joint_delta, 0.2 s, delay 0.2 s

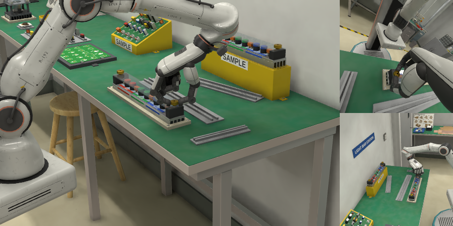R joints 28 31 77 -46 143 138, 484 -207 59, -3 5 -100, -74 67 6, 7, tips 24 46 154, 25 85 157, 9 64 89, -14 61 79, -31 60 72. Torso joints 334. Base. Camera -588 -1281 688, 64 66 -39, 71 -71 -3

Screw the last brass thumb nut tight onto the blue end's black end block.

R563469547713373758493t500503499i500498499m500500500r500500500l501500500 B500500500
